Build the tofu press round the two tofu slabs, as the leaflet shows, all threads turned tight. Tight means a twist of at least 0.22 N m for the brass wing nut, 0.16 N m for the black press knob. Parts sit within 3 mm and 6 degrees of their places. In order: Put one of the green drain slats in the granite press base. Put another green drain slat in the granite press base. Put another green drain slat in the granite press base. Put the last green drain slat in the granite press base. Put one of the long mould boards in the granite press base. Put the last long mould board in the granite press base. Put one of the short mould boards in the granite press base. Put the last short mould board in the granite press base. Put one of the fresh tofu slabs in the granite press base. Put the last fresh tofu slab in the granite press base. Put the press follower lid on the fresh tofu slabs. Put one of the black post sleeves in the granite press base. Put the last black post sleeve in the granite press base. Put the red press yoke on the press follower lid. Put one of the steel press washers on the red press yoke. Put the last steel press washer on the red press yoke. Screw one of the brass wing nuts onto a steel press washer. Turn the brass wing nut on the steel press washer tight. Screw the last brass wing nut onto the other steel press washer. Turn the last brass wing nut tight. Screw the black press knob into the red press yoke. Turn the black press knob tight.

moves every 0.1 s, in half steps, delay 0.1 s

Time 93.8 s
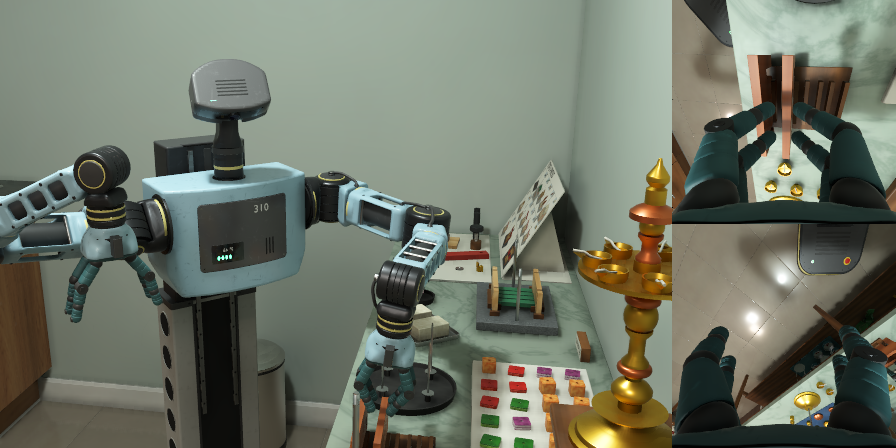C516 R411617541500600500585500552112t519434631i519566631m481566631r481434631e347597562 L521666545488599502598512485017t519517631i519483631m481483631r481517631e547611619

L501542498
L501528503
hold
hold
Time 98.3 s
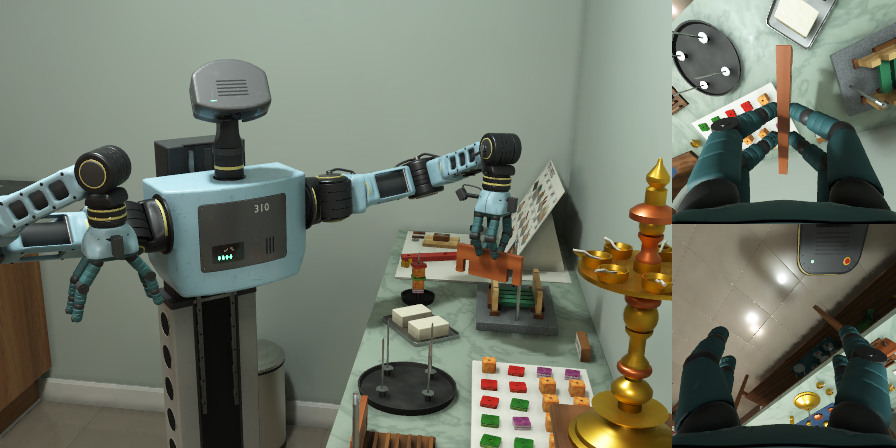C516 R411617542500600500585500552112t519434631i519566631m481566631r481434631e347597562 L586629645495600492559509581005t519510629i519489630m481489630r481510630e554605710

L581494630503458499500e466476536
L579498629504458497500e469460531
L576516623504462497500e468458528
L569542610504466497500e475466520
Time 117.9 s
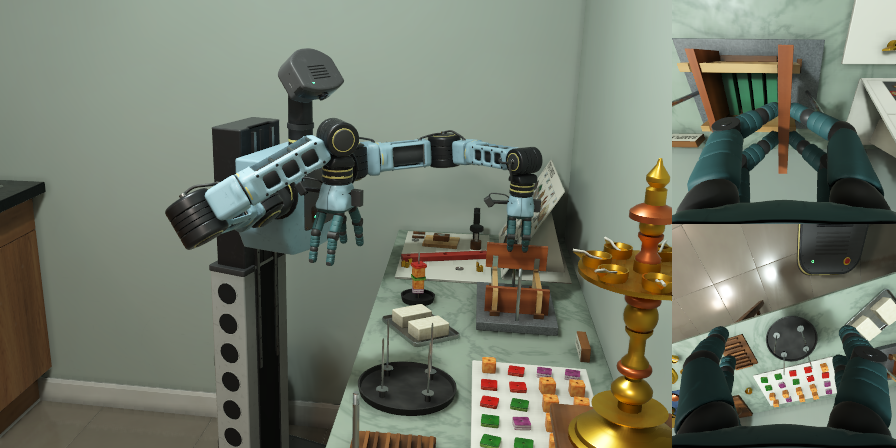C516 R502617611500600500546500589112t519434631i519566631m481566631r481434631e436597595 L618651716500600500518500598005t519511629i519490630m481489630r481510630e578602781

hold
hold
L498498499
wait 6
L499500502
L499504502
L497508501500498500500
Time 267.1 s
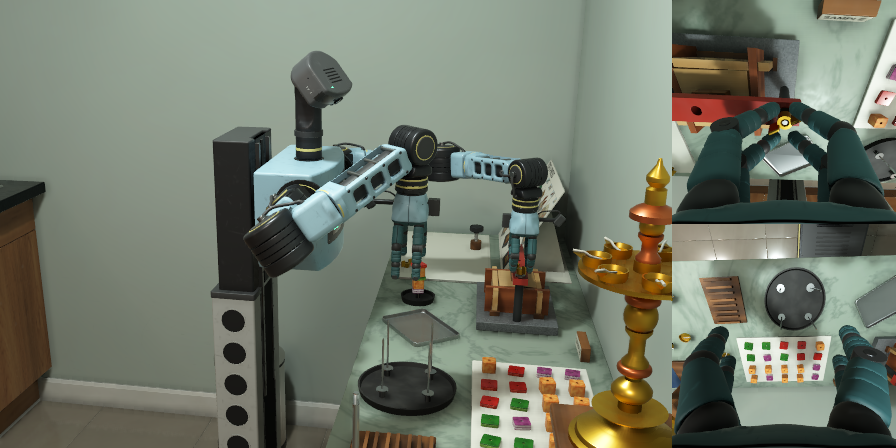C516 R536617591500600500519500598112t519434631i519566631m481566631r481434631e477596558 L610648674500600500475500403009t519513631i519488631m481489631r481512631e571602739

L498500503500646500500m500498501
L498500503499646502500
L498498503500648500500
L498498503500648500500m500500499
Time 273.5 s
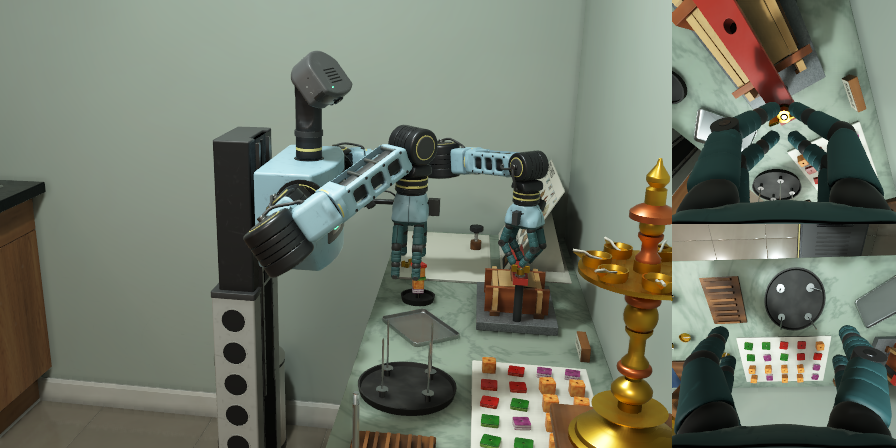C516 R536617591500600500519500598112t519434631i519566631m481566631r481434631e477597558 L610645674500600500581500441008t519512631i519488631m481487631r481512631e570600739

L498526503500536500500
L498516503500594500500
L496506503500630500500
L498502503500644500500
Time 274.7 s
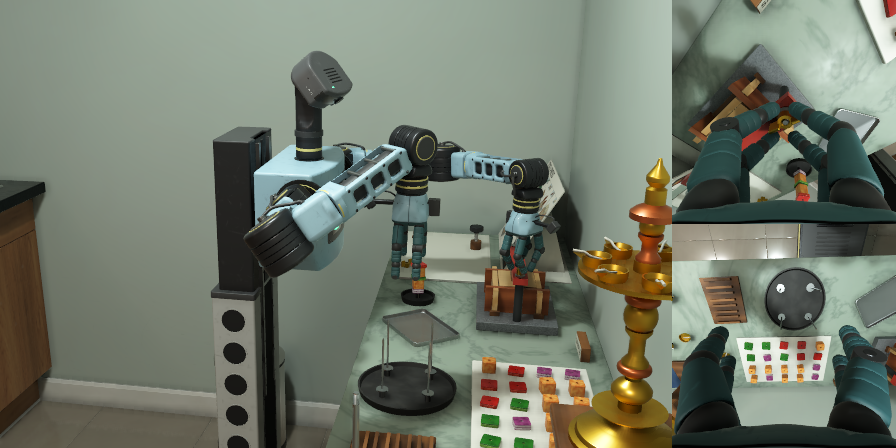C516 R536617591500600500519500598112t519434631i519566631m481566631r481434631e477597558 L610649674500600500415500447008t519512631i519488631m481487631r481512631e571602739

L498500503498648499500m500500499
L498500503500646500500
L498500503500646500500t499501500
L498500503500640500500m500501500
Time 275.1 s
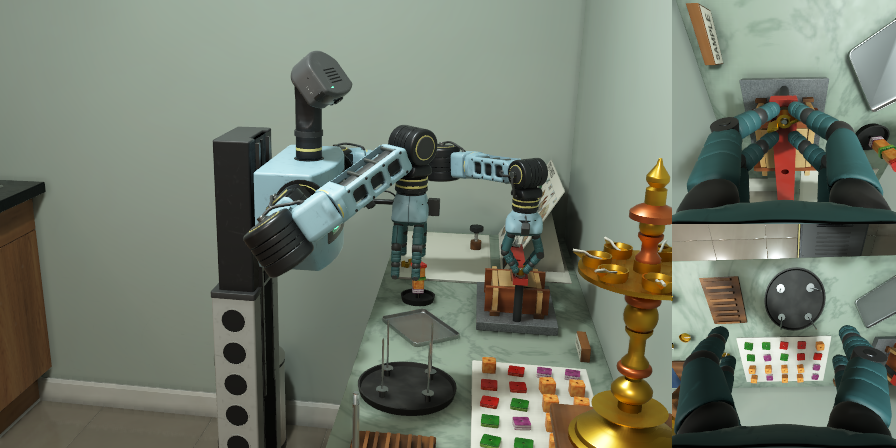C516 R536617591500600500519500598112t519434631i519566631m481566631r481434631e477597558 L610649674500600500405500531007t519512631i519488631m481487631r481512631e571602739

L498500503500600500500
hold
L498498503t500502500
hold
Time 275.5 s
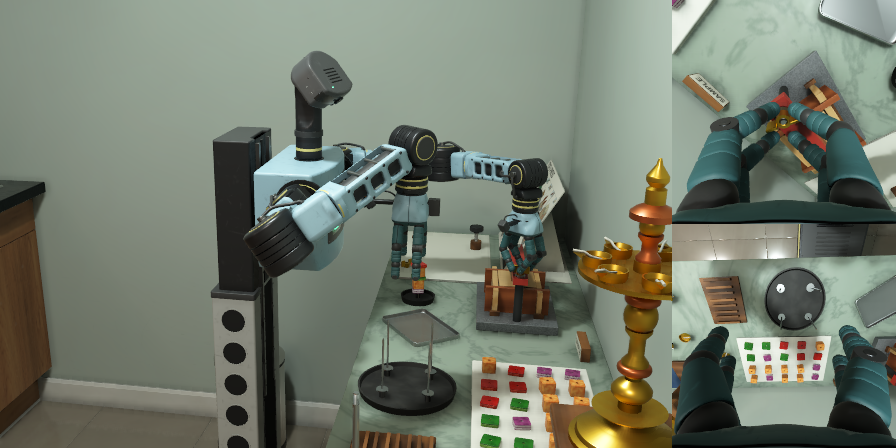C516 R536617591500600500519500598112t519434631i519566631m481566631r481434631e477597558 L610649674500600500435500576007t518512631i519488631m481488631r481512631e571602739

hold
Lt500502500
L498490503500474500500
L498476503500428500500
L498470503500386500500
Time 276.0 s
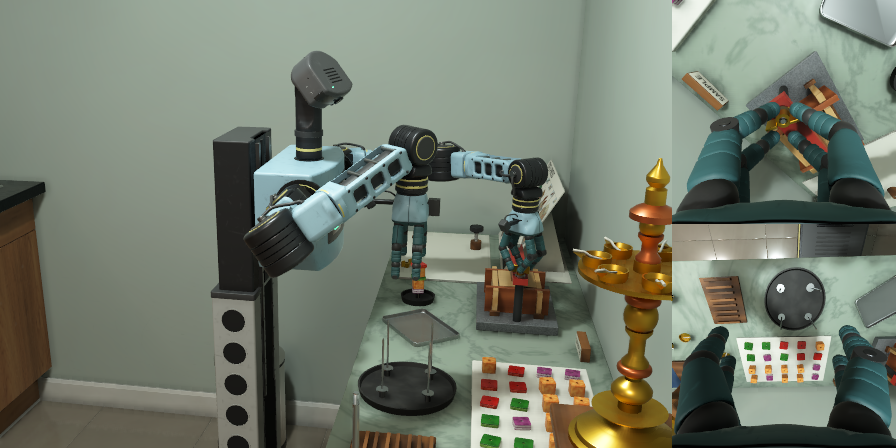C516 R536617591500600500519500598112t519434631i519566631m481566631r481434631e477597558 L610648674500600500429500571009t518514631i519488631m481488631r481512631e571602739

L497476501500362500500t500499500
L497488501500354500500
L499496502500352500500
L498500503500352500500t500499500
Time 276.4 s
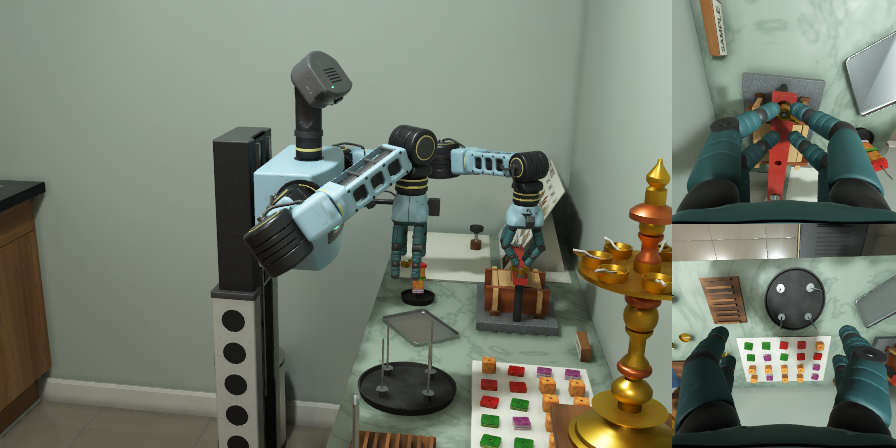C516 R536617591500600500519500598112t519434631i519566631m481566631r481434631e477597558 L610645674500600500400500499009t518513631i519488631m481488631r481512631e570600738

L498500503500352500500
L498500503501352498500
L498498503501352498500
L499498502501352498500
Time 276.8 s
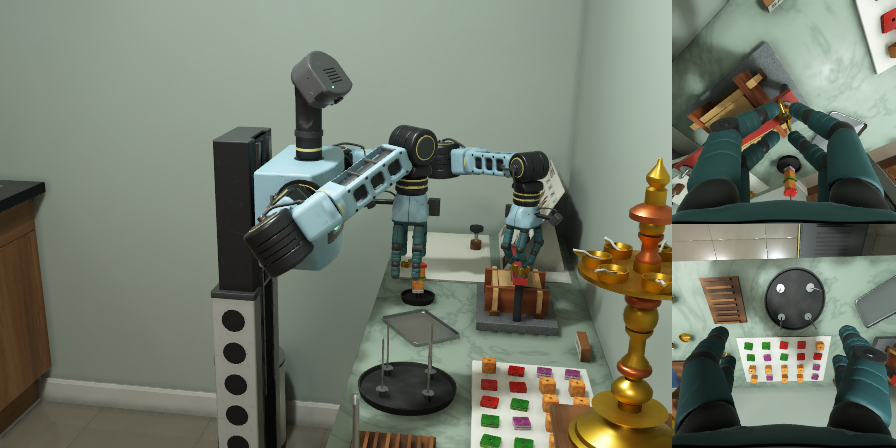C516 R536617592500600500519500598112t519434631i519566631m481566631r481434631e477597558 L610645674500600500437500422008t518513631i519488631m481488631r481512631e570600738

L499498502498350499500
L499500502498350499500
L498500503500352500500
L496500503500352500500
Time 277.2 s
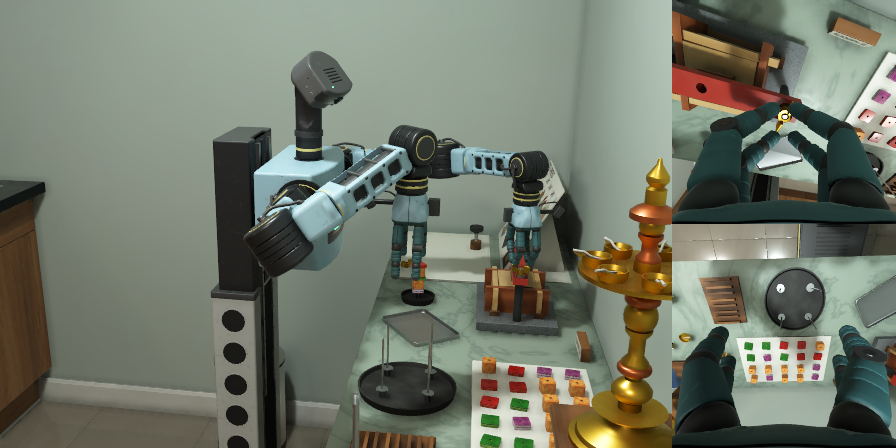C516 R536617591500600500519500598112t519434631i519566631m481566631r481434631e477597558 L610645674500600500521500402008t518512631i519488631m481488631r481512631e570600739

L496498503500352500500
L496506503500380500500
L498520503
L498528503500500500500
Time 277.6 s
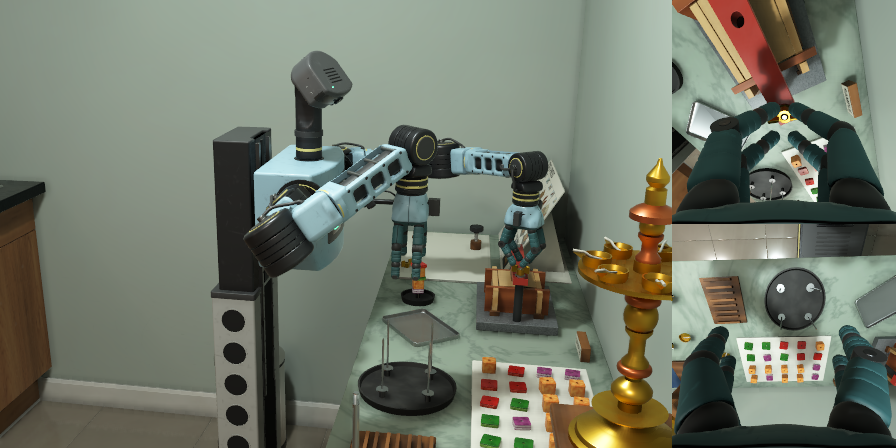C516 R536617591500600500519500598112t519434631i519566631m481566631r481434631e477597558 L610645674500600500584500446008t518512631i519488631m481488631r481512631e570600739

L499522502500568500500
L499510502500616500500
L499504502500638500500
L498500503500646500500
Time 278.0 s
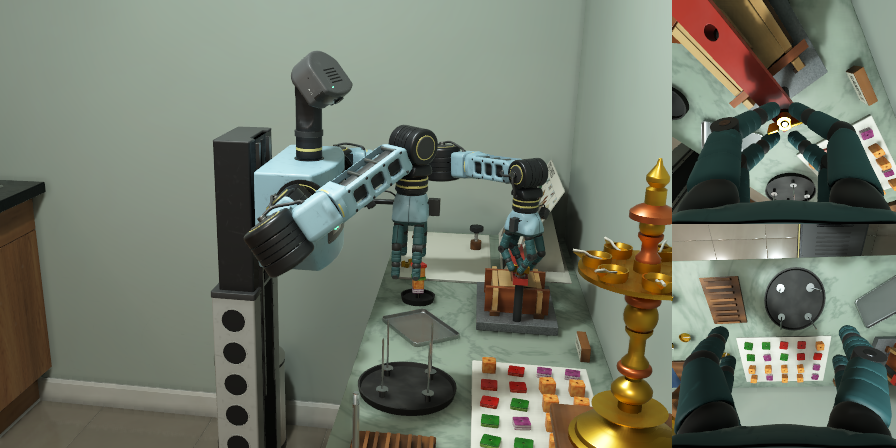C516 R536617591500600500519500598112t519434631i519566631m481566631r481434631e477597558 L610649674500600500558500418008t518512631i519488631m481488631r481512631e571602739

L498500503500646500500m500499500
L498500503500648500500
L498500503498646499500
L498498503498648499500m500498501
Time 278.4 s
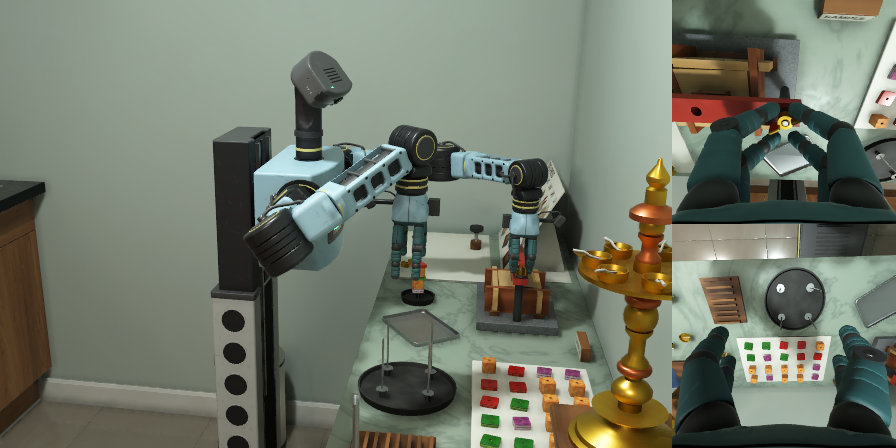C516 R536617591500600500519500598112t519434631i519566631m481566631r481434631e477596558 L610649674500600501475501403008t518512631i519488631m481489630r481512631e571602739

L498498503500646500500m500498501
L498498503500648500500m500498501
L498498503500648500500m500499500
L498500503500648500500
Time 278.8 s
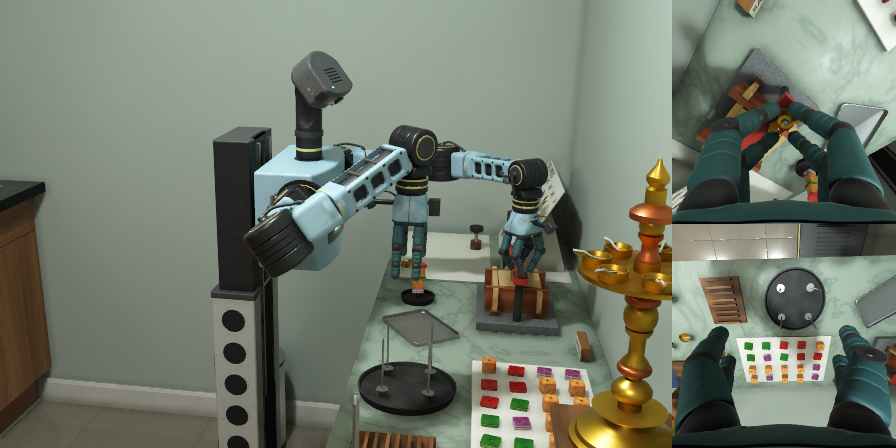C516 R536617591500600500519500598112t519434631i519566631m481566631r481434631e477597558 L610649674500600500410500457008t519513631i519488631m481487631r481512631e571602739

L498500503500646500500m500501499
L498500503500646500500m500501500
L498498503500648500500
L498490503500596500500
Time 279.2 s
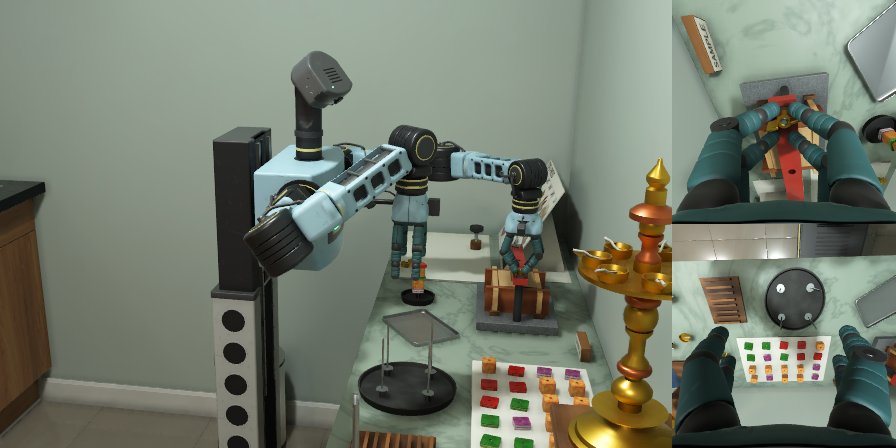C516 R536617591500600500519500598112t519434631i519566631m481566631r481434631e477597558 L610649674500600500409500541007t519512631i519488631m481487631r481512631e571602739

L498474503500502500500t500501501
L498470503500416500500
L497476501500370500500
L497490501500356500500
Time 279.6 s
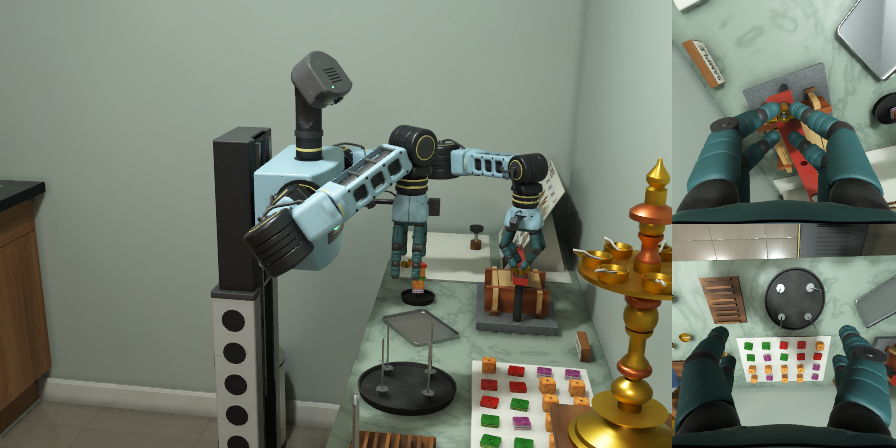C516 R536617592500600500519500598112t519434631i519566631m481566631r481434631e477597558 L610645674500600500409500541008t519513632i519488631m481488631r481512631e570600739

L497496501500352500500
L498500503500352500500
L498498503498352499500t500500499
L498500503498352499500
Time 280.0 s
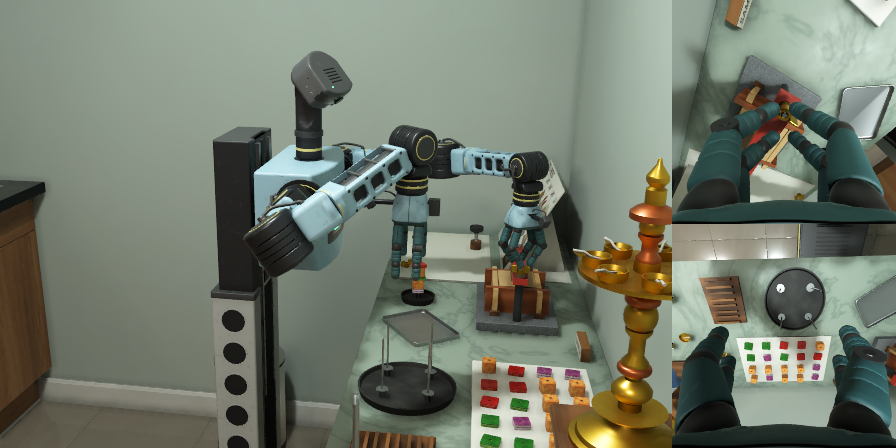C516 R536617591500600500519500598112t519434631i519566631m481566631r481434631e477597558 L610645674500600501410500456008t519513632i519488631m481488631r481512631e570600738

L498498503498352499500
L499500502500352500500e498494499
L499498502500352500500
L499498502500350500500
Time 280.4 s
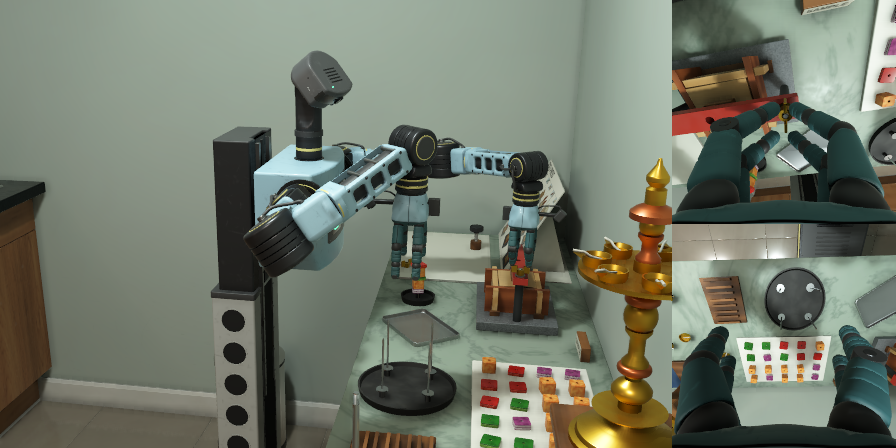C516 R536617591500600500519500598112t519434631i519566631m481566631r481434631e477596558 L610645674500600500476500403008t519513631i519488631m481488631r481512631e570600739

L496498503500350500500
L496498503500352500500
L498500503500352500500
L498508503500380500500
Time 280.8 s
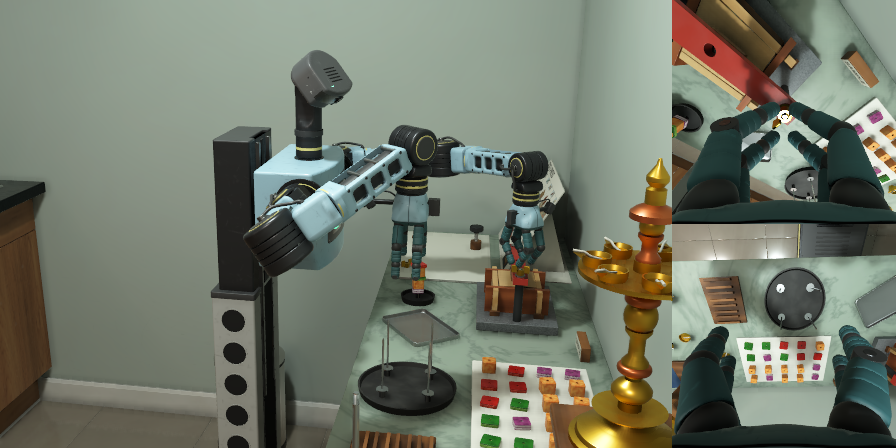C516 R536617591500600500519500598112t519434631i519566631m481566631r481434631e477596558 L610645674500600500560500420008t519513631i519488631m481488631r481512631e570599739

L499520502
L499526502
L499518502500496500500
hold
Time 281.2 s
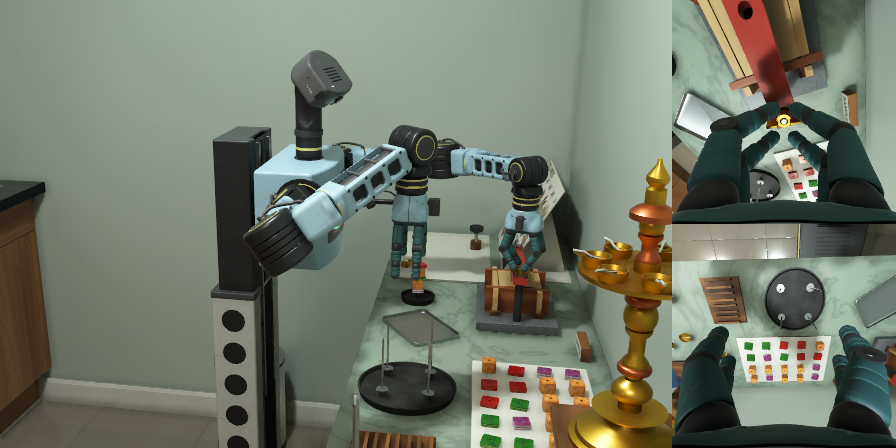C516 R536617591500600500519500598112t519434631i519566631m481566631r481434631e477596558 L610648674500600500587500451008t519513631i519488631m481488631r481512631e570600739

hold
hold
L498502503500548500500
L498504503500594500500
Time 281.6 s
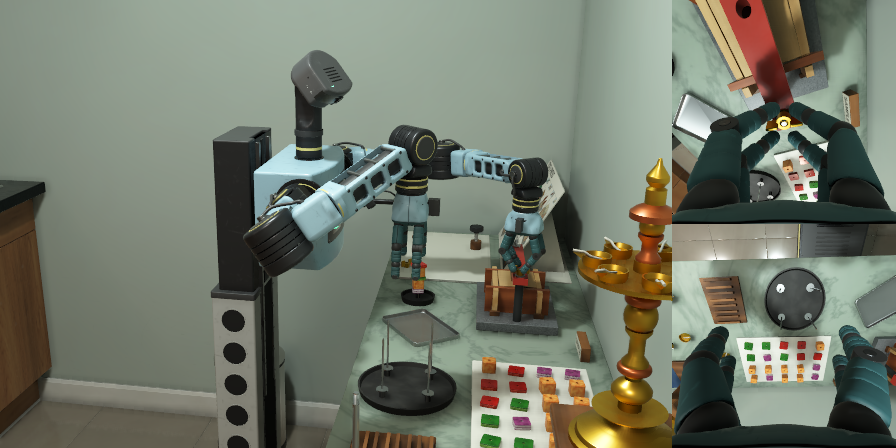C516 R536617591500600500519500598112t519434631i519566631m481566631r481434631e477596558 L610648674500600500586500450008t519513631i519488631m481488631r481512631e571600739

L498502503500628500500
L498500503500638500500
L498500503500642500500m500499500
L498500503500642500500m500498500
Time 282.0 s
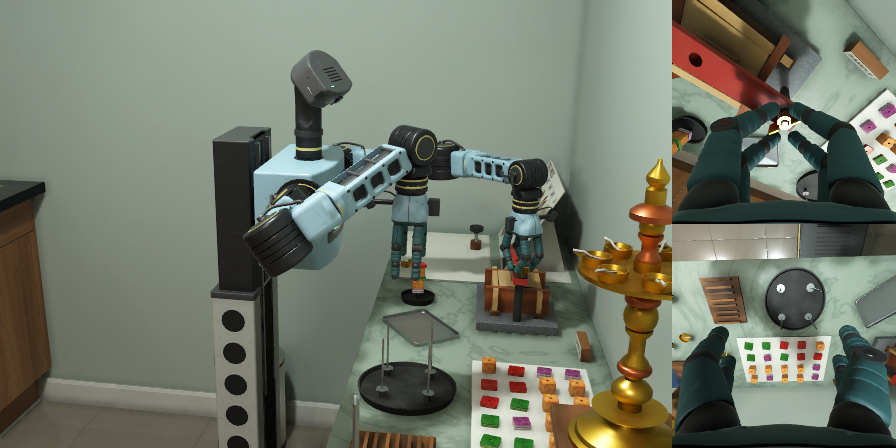C516 R536617591500600500519500598112t519434631i519566631m481566631r481434631e477596558 L610649674500600500531500405008t519513631i519488631m481489631r481512631e571601739

L498500503498642499500
L499498502498642499500
L499498502500642500500m500497501
L498498503500644500500t500500501
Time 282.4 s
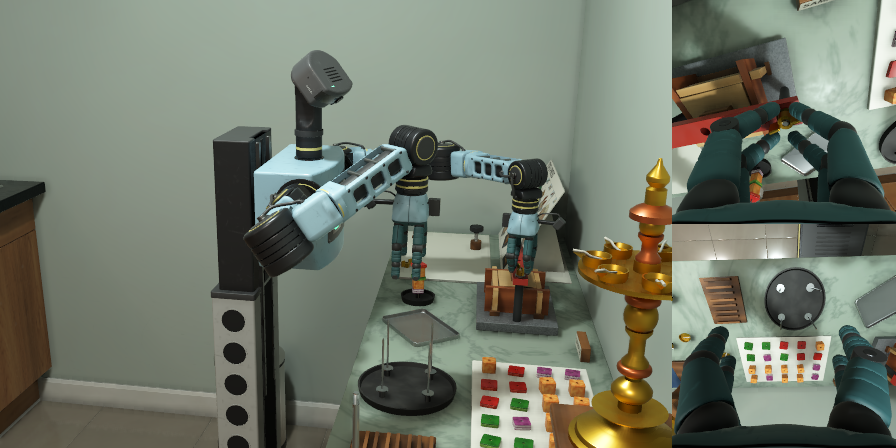C516 R536617591500600500519500598112t519434631i519566631m481566631r481434631e477596558 L610649674500600500450500413008t519513631i519488631m481488631r481512631e571601739

L498498503500644500500
L498500503499642502500m500499500
L498500503500642500500m500501500
L498500503500634500500
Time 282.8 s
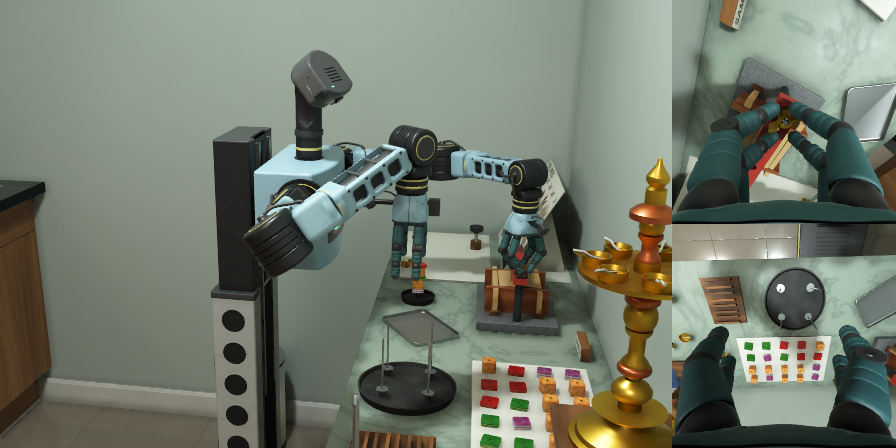C516 R536617591500600500519500598112t519434631i519566631m481566631r481434631e477596558 L610649674500600500402500480008t519513632i519488631m481486631r481512631e571601739

L498500503500596500500
hold
L498500503500518500500t499500500
hold
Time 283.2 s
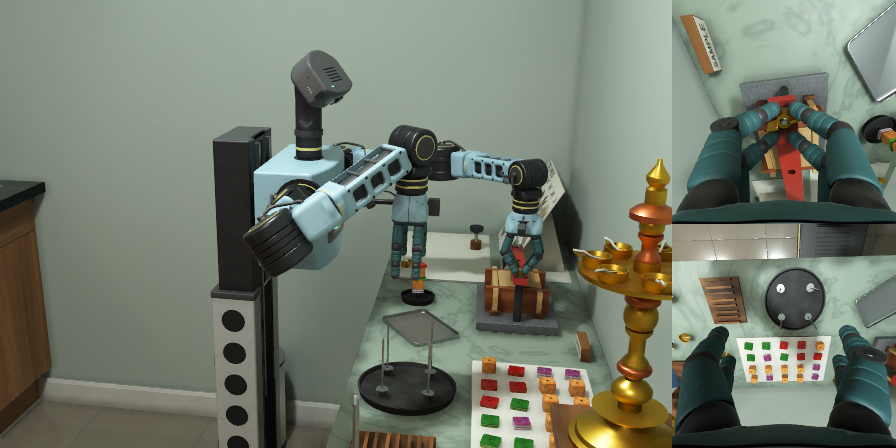C516 R536617591500600500519500598112t519434631i519566631m481566631r481434631e477596558 L610649674500600500405500532008t519512631i519488631m481487631r481512631e571601739

L498498503
hold
L498498503500496500500t500504499i500496500m500497500r500503500
L498486503500462500500t500506499i500495500m500496500r500505500
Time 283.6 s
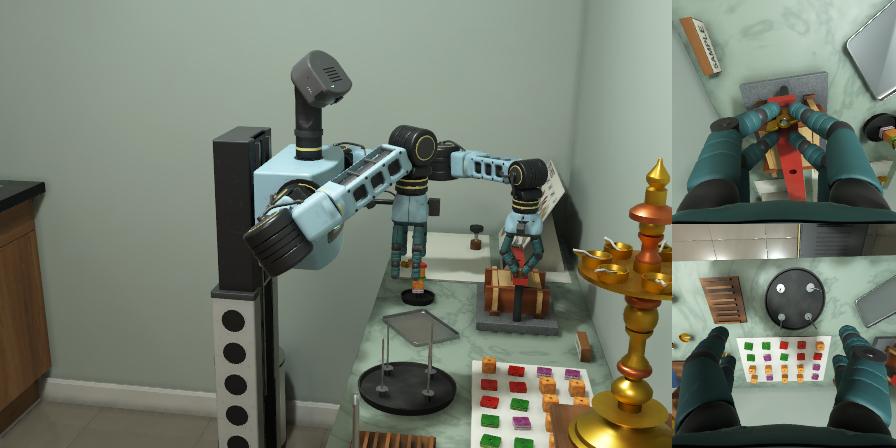C516 R536617591500600500519500598112t519434631i519566631m481566631r481434631e477596558 L610649674500600500405500533008t518512631i519488631m481487631r481512631e571601739

L498472503500418500500t500507500
L498470503498382499500t500505500
L497480501498366499500t500501500
L497492501500360500500t500499500
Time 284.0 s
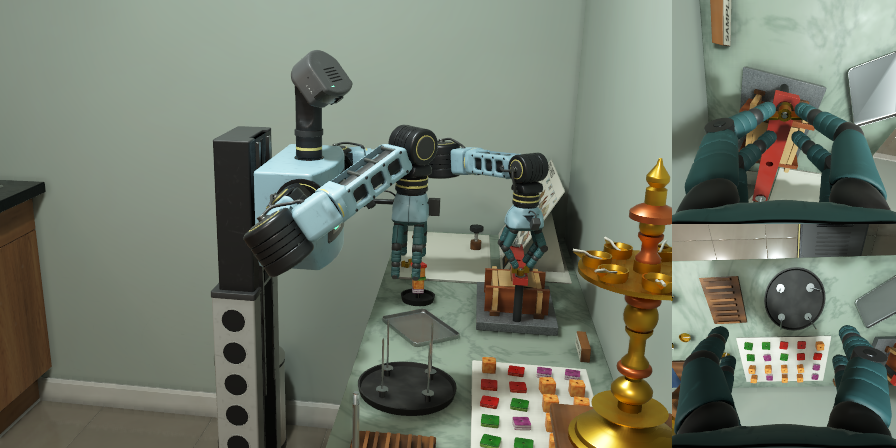C516 R536617592500600500519500598112t519434631i519566631m481566631r481434631e477596558 L610645674500600500401500485019t518519631i519483631m481484631r481517631e570600739

L499498502500360500500t500498500
L498500503500360500500
L498500503500360500500
L498498503500360500500
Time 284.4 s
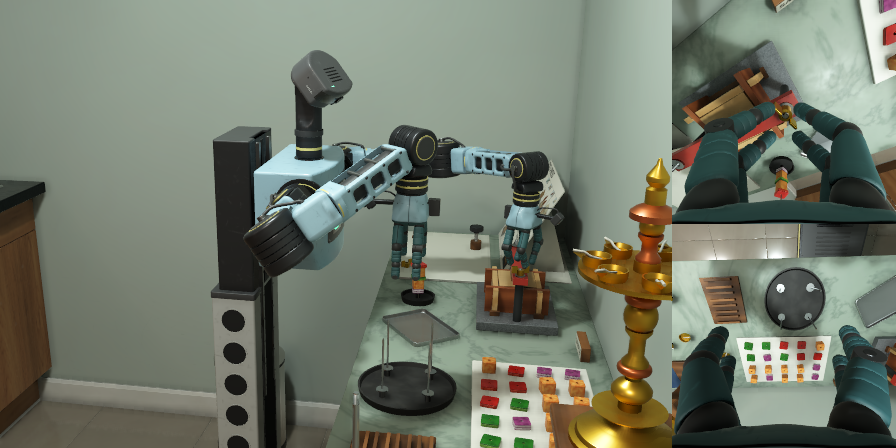C516 R536617591500600500519500598112t519434631i519566631m481566631r481434631e477596558 L610645674500600500444500417018t518517631i519483631m481483631r481517631e570599739

L498500503500362500500
L497506501500398500500
L497514501500442500500
L497520501
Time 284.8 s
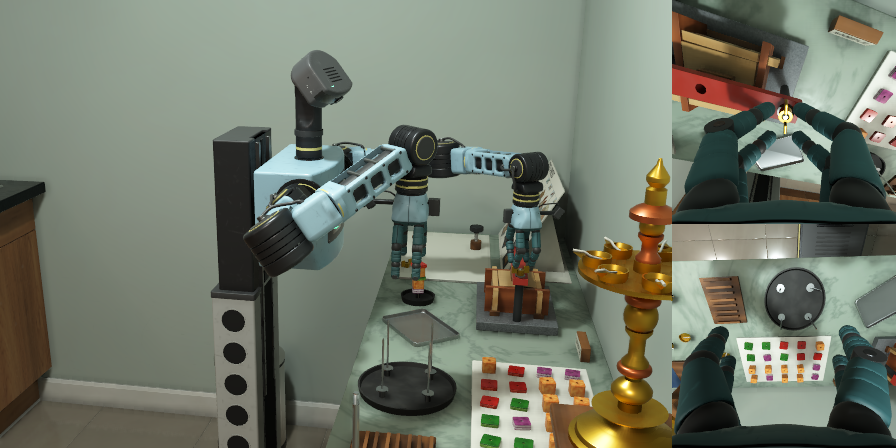C516 R536617591500600500519500598112t519434631i519566631m481566631r481434631e477596558 L610646674500600500513500401018t518517631i519483631m481483631r481517631e570599739

L498524503
L498518503
L498510503
hold
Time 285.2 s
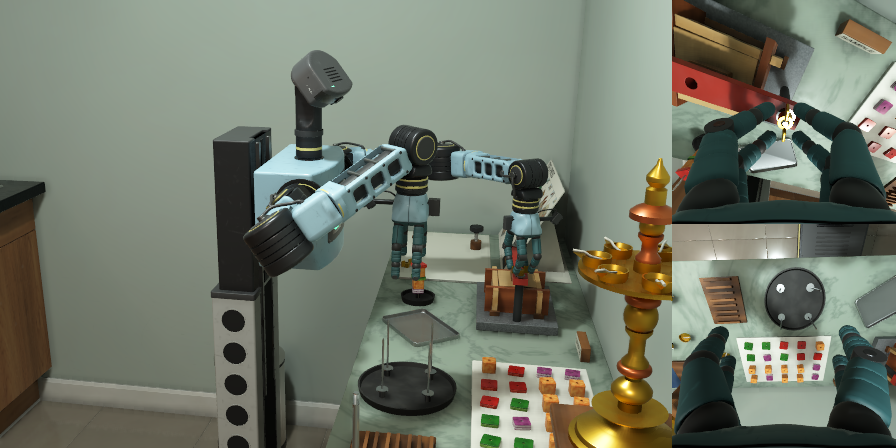C516 R536617591500600500519500598112t519434631i519566631m481566631r481434631e477596558 L610649674500600500518500402018t518517631i519483631m481483631r481517631e571601739

hold
hold
L499498502500512500500t500496500i500504500m500506500r500495500
L499498502500522500500
L499498502500530500500t500496500r500495500
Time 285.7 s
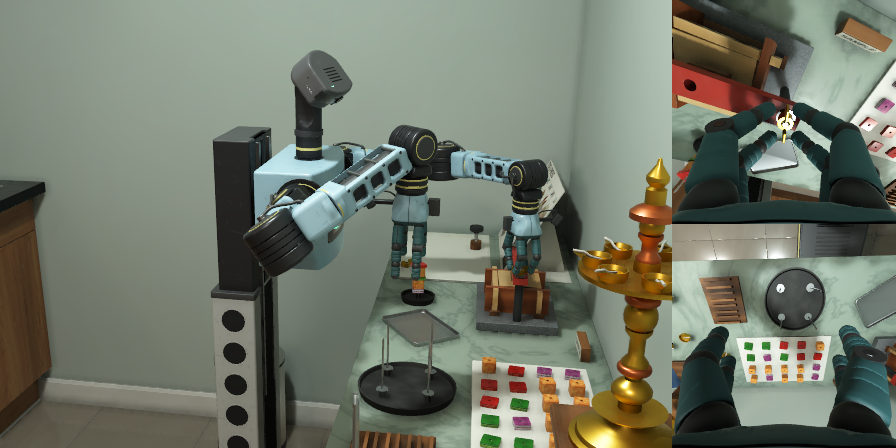C516 R536617591500600500519500598112t519434631i519566631m481566631r481434631e477596558 L610649674500600500515500401014t518515631i519485631m481486631r481515631e571601739

L498500503500532500500t500496501i500504501m500506500r500495500
L498500503500534500500t500496501i500504501m500506500r500495500
L498500503498538499500t500495500i500504500m500506500r500495500
L498498503498560499500t500494500i500506500r500500499
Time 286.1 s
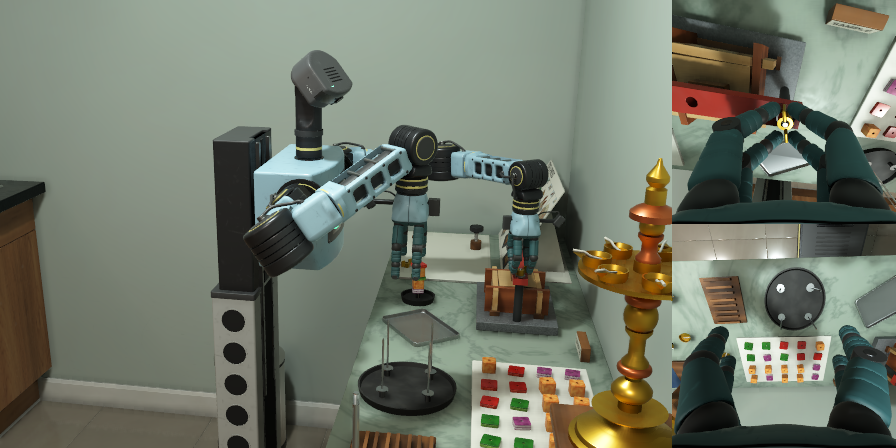C516 R536617591500600500519500598112t519434631i519566631m481566631r481434631e477596558 L610649674500600500495500400005t518510632i519489631m481492631r481511632e571601739

L498498503500586500500t500495500i500506500m500501500
L498500503500606500500t500495498i500509497m500509496r500489496
L498500503500612500500t500485491i500524485m500524485r500472485
L498500503500614500500t500476483i500536472m500535473r500460472
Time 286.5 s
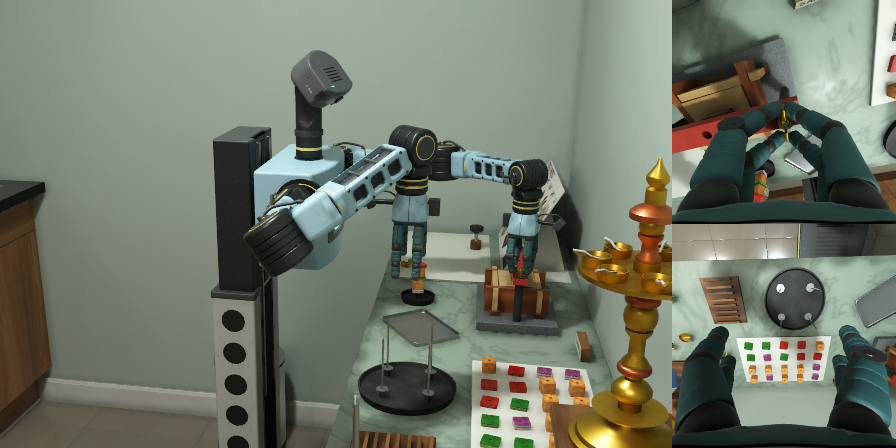C516 R536617591500600500519500598112t519434631i519566631m481566631r481434631e477596558 L610649674500600500448500415000t518507632i519491632m481495631r481511631e571601739

L498498503500614500500t500474482i500538469m500537469r500459469
L497498505500608500500
L497498505498600499500
L497498505498592499500
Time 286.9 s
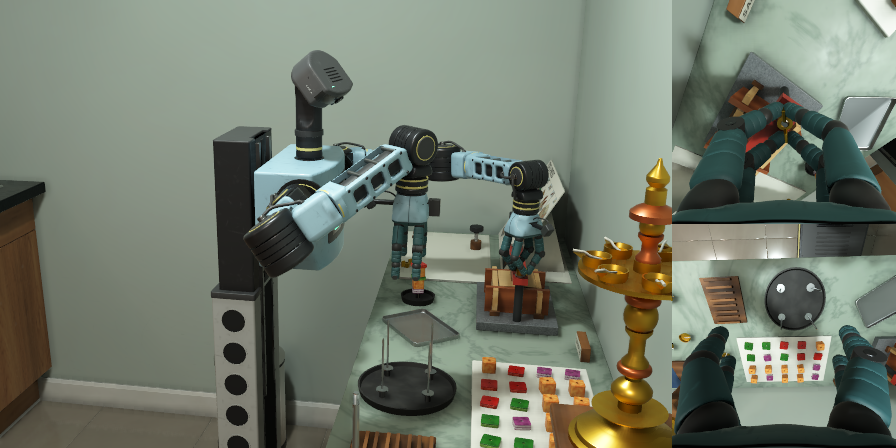C516 R536617591500600500519500598112t519434631i519566631m481566631r481434631e477596558 L610650673500600501407500464000t518506630i519493631m481496630r481509631e571601739

L497496505498590499500
L497496505500590500500
L497496505499590502500
L497496505499590502500
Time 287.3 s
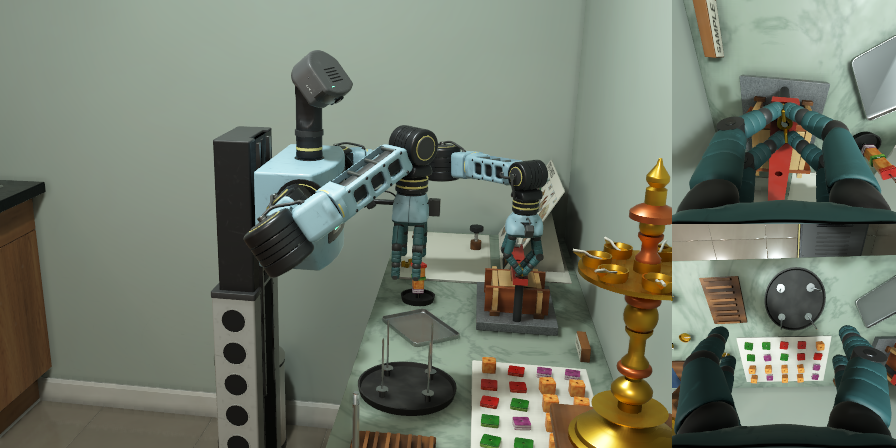C516 R536617591500600500519500598112t519434631i519566631m481566631r481434631e477596558 L610650673500600501402500517000t518506630i519492631m481496630r481510631e571601739

L497496505499588502500
L497496505498572499500
L499496506498554499500
L498498503500494500500t500477485i500539469r500460470
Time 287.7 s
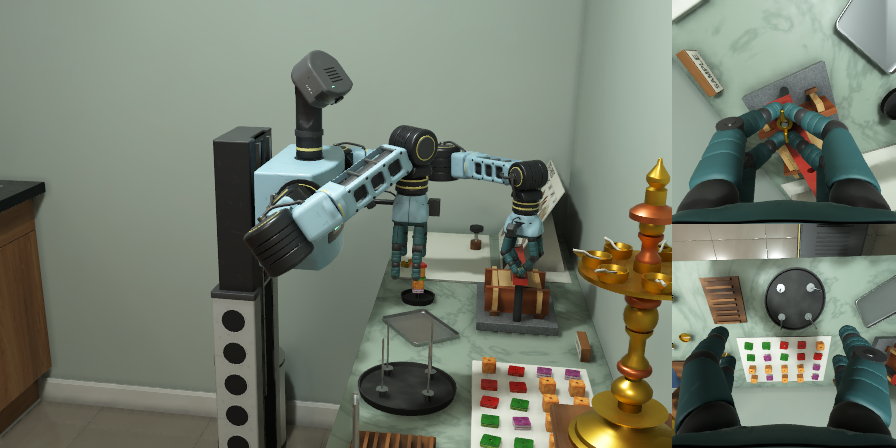C516 R536617591500600500519500598112t519434631i519566631m481566631r481434631e477596558 L610650673500600500420500560000t518505630i519491631m481497630r481510631e571602739

hold
Li500539468
hold
hold
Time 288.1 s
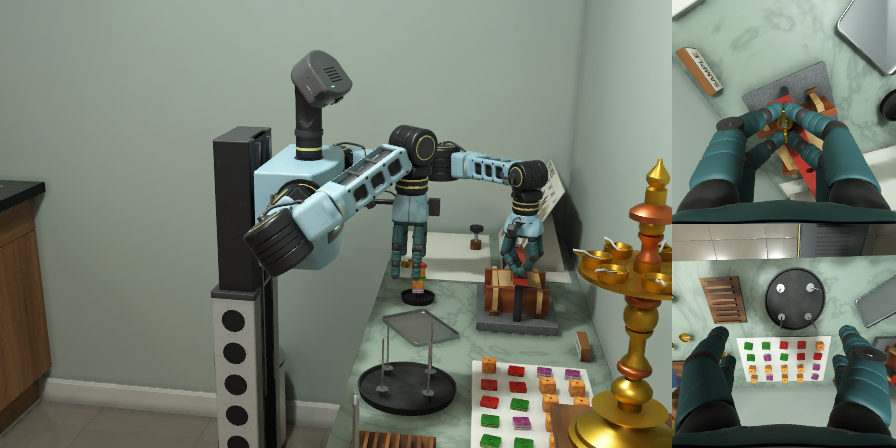C516 R536617591500600500519500598112t519434631i519566631m481566631r481434631e477596558 L610650673500600501417500555000t519506630i519493631m481496631r481509631e571601738

L497498505499508502500
L497498505497514501500
L497498505497514501500
hold
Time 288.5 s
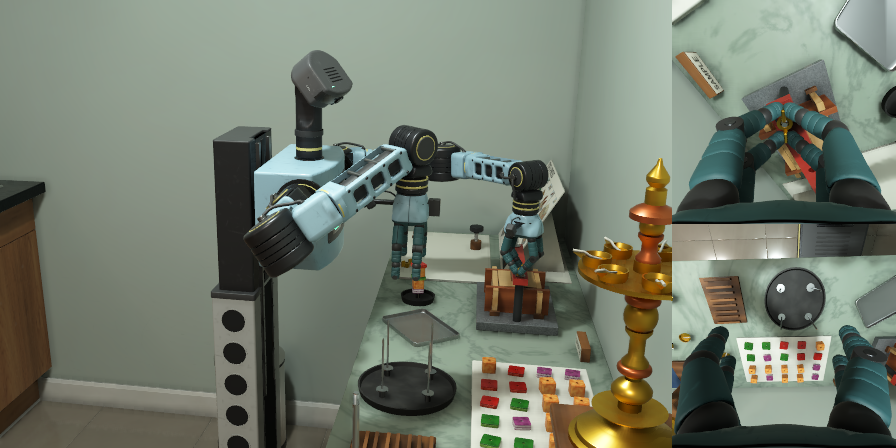C516 R536617591500600500519500598112t519434631i519566631m481566631r481434631e477596558 L610650673500600501420500560000t519506630i519492631m481496630r481509631e571602739

hold
hold
L498498503500500500500
hold
hold
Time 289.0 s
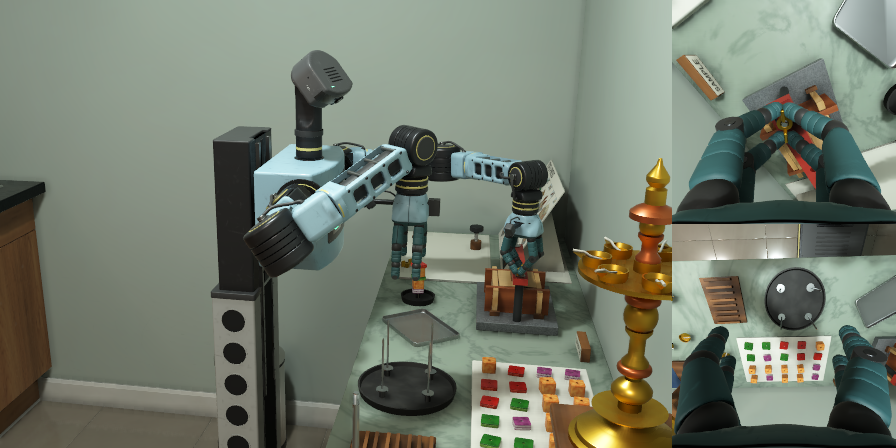C516 R536617591500600500519500598112t519434631i519566631m481566631r481434631e477596558 L610650673500600501421500561000t519505630i519492631m481496630r481509631e571602739

hold
L498498503500500500500
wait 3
Lt500478486i500537471m500536471r500462472
Lt500489494i500520489m500519489r500480489
Lt500501500i500499500m500499500r500501500
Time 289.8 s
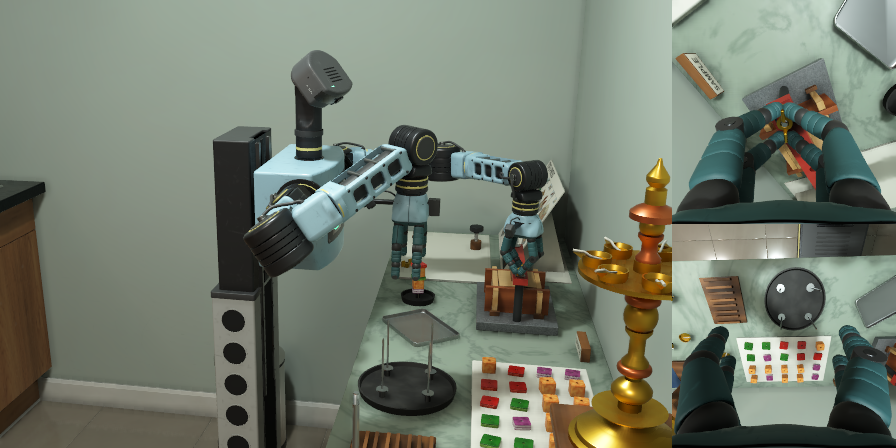C516 R536617591500600500519500598112t519434631i519566631m481566631r481434631e477596558 L610650673501600501420500560000t519505630i519492631m481496630r481509631e571601738

Lt500502500i500498500m500498500r500502500
Lt500504500i500496500m500496500r500504500
Lt500507500i500494500m500490500r500506500
Lt500507501i500494500m500489500r500506500
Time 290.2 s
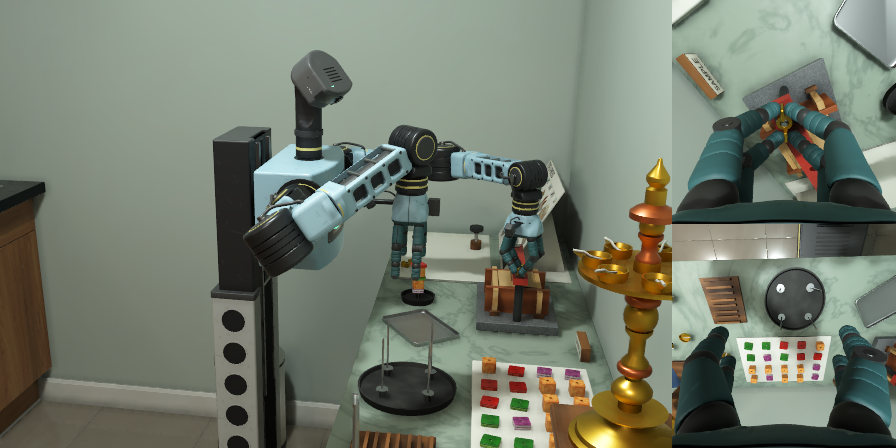C516 R536617591500600500519500598112t519434631i519566631m481566631r481434631e477596558 L610650673501600501420500560003t519508630i519488631m481493631r481512631e571601738

Lt500505501i500497500m500493500r500502500
hold
L496482503
L498454503497500501500t500501500
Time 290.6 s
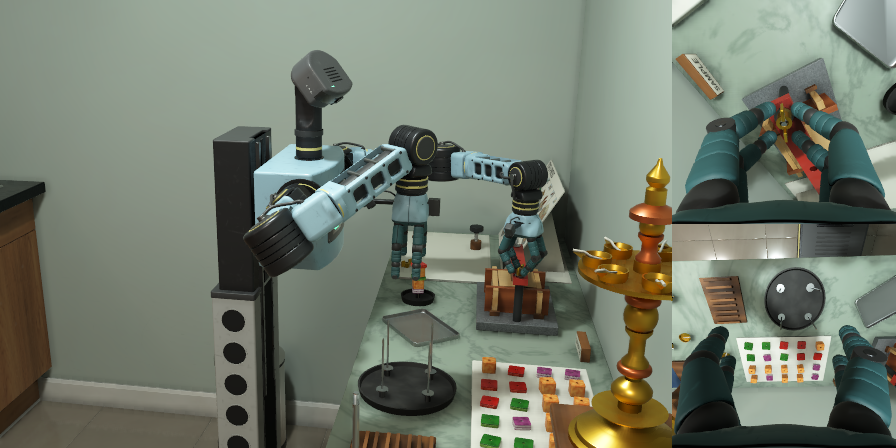C516 R536617591500600500519500598112t519434631i519566631m481566631r481434631e477596558 L610650673500600501420500561015t519515631i519484631m481484631r481517631e571601738

L488436521497488501500
L475436548499466502500
L461458579500444500500
L449486600500426500500
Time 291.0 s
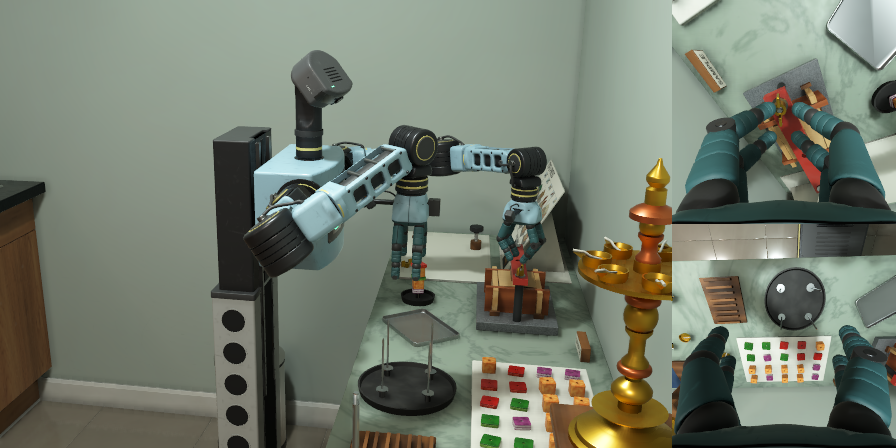C516 R536617591500600500519500598112t519434631i519566631m481566631r481434631e477596558 L609641676500600500417500555016t519516631i519484631m481484631r481516631e570598742

L445510611502418501500
L441526614501414503500
L441532614501412503500
L438534614501412503500
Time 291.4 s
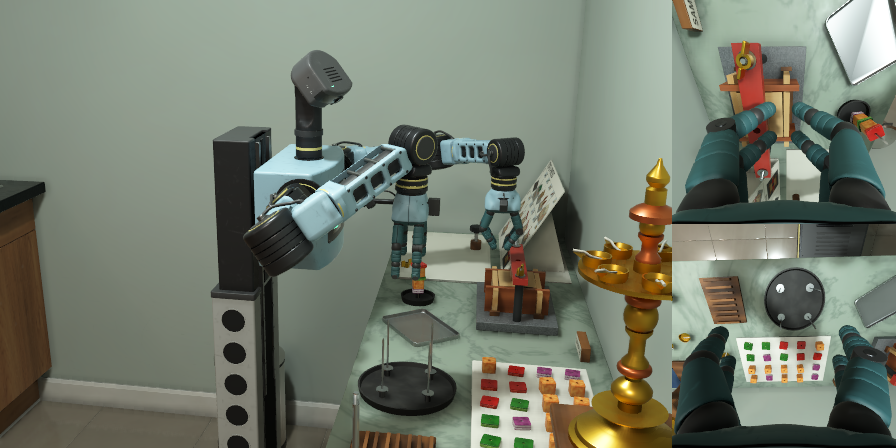C516 R536617592500600500519500598112t519434631i519566631m481566631r481434631e477596558 L600641693501600500401501513016t519516631i519484631m481484631r481516631e568599762

L440534615501412503500
L440534615501412503500
L440534615501412503500
L438534614501412503500
